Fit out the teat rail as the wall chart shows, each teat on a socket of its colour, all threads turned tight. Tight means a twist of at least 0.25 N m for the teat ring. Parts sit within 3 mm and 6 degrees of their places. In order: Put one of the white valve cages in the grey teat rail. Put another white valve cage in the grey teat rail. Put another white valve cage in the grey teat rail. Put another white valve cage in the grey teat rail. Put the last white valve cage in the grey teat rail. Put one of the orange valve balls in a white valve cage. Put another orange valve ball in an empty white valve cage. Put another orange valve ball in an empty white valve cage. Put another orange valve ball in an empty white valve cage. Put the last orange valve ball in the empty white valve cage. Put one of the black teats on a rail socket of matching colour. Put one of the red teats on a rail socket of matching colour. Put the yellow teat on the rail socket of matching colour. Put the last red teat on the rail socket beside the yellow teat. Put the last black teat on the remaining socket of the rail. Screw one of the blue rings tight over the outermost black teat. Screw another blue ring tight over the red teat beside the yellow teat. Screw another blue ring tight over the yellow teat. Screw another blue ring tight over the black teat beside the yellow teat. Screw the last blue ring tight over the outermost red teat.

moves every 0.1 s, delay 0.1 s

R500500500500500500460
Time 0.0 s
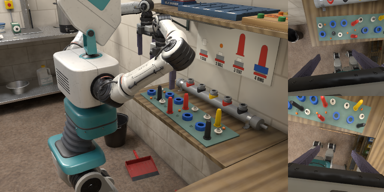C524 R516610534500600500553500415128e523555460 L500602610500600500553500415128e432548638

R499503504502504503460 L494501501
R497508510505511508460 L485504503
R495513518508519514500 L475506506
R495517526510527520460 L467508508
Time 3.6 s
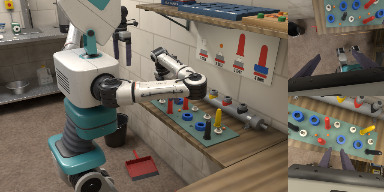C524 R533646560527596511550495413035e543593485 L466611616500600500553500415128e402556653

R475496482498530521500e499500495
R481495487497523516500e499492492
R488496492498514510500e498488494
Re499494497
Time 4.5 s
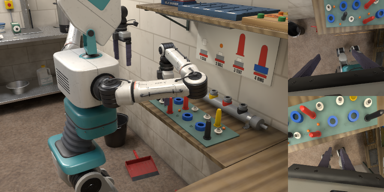C524 R522644553500600500508500400035e542591482 L466611616500600500553500415128e402556653

Re502520506
Re501518507
hold
hold
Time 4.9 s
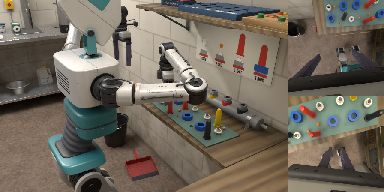C524 R522644553500600500508500400035e543598484 L466611616500600500553500415128e402556653

hold
hold
R500499500e500503501 L500500500e500496501
R500494500e500498501 L500494500e500491501
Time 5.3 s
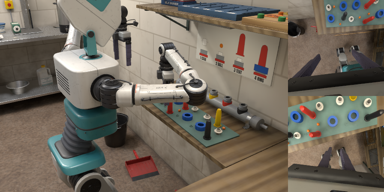C524 R522644553500600500508500400035e543598484 L466611616500600500553500415128e402556652

R500487500e500487501 L500486500e500485500
R500480500e500480501 L500480500e500481500
R500475500e500477501 L500476500e500478499
R500476500e500477501 L500476500e500479499
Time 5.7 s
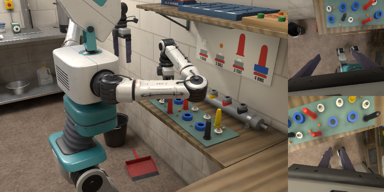C524 R522638553500600500508500400035e543594484 L466605616500600500553500415128e402550653

R500480500e500480500 L500480500e500481500
R500488500e500485499 L500487500e500483501
hold
hold
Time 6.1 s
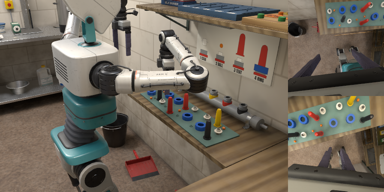C524 R522629553500600500508500400035e543585484 L466597616500600500553500415128e402542652

hold
hold
hold
B501500502
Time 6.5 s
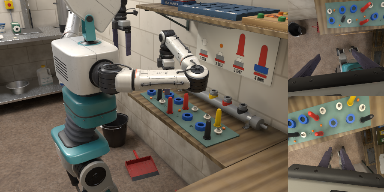C524 R522630553500600500508500400035e543585484 L466597616500600500553500415128e402541653

B505500512
B510500527
L500501502 B516501543
B521501555
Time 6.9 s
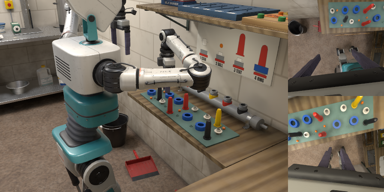C524 R524629560500600500514500401035e547585490 L464596620500600500558500418128e399541653

R500500502 B525501563
B527501568
B527502569
L499500500 B525502566
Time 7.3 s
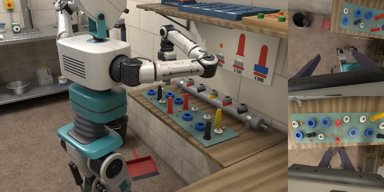C524 R525630586500600500533500406035e561585520 L455597634500600500573500431128e385542652

B522502558
B518501547
B513500533
L501499499 B507500518
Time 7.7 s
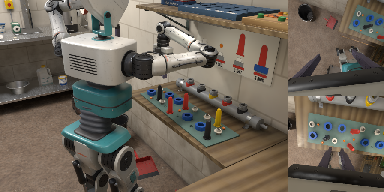C524 R522630608500600500548500412035e568585551 L444597643500600500583500444128e371542650

R500499498
R500499498
hold
hold
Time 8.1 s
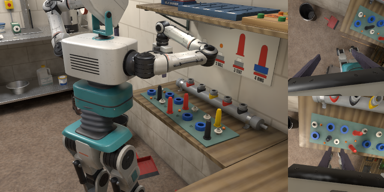C524 R521629610500600500550500413035e569585557 L443596644500600500584500446128e369542649

hold
hold
hold
R500504500500497500500
R501510500500493500500e502499495
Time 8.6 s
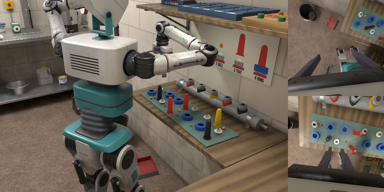C524 R521629610500600500550500414035e569585556 L443597644500600500584500446128e369541649

R501522500500491500500e503501493
R501532500500490500500e503508493
R501540499500489500500
R502544499500489500500
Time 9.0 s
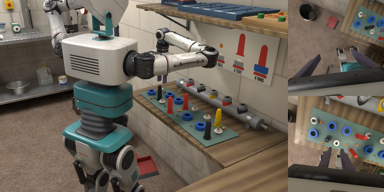C524 R522641610500600500562500422035e570587554 L443597644500600500584500446128e369542649

R501543500500489500500
R501540500500490500500
R501531500500492500500
R501522500500495500500
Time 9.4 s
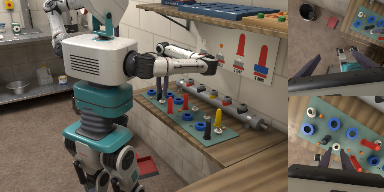C524 R522659610500600499574500432035e570596552 L443596644500600500584500446128e369542649

R501511500501497500500
hold
hold
hold
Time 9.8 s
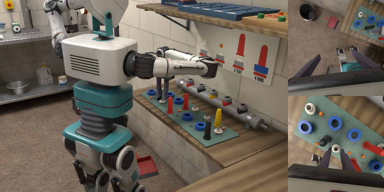C524 R522663609500600500576500435035e570599551 L443597644500600500584500446128e369542649

hold
R500505500
R499511500
R499513500
R500510500
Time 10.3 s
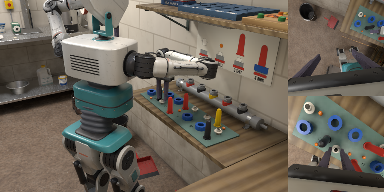C524 R522665609500600500576500435035e570600551 L443597644500600500584500446128e369542649

R500506500
R500502500
hold
R500500500500500500481
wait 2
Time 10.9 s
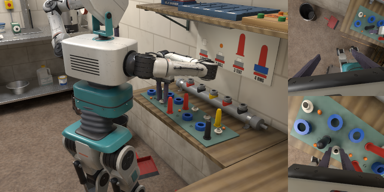C524 R522668610500600500576500435035e570601551 L443597644500600500584500446128e369542649

hold
hold
hold
R500498500
R502490501500500500495
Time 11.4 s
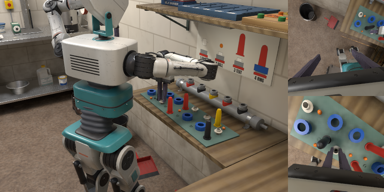C524 R522668610500600500576500435020e570601551 L443597644500600500584500446128e369542649

R504480504
R512471510e500483505
R520467517e500480506
R527470523
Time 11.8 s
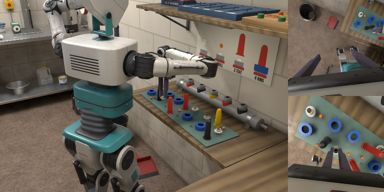C524 R524662611500600500576500435020e570597552 L443596644500600500584500446128e369542649

R531476527
R534481529500500499500
R536484530
R537486530
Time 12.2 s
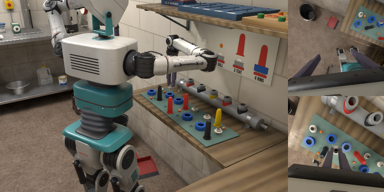C524 R538649623499600500576500435020e569591556 L443597644500600500584500446128e369541649

R537488531
R537489531
R537491531e488489524
R536492531e485488526 Le500499499
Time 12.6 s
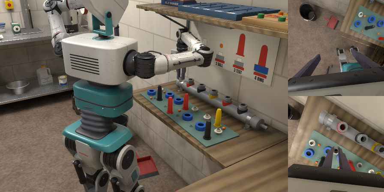C524 R553643637499600499576500435020e565588564 L443597644500600500584500446128e369541649

R534494529e482489527
R526498522
R518502515
R510503508
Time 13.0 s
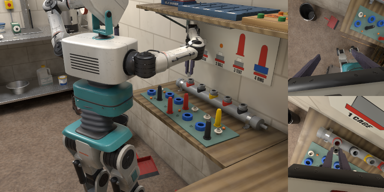C524 R567641649499600499576500435020e558583575 L443596644500600500584500446128e369541649

hold
hold
hold
R501507500
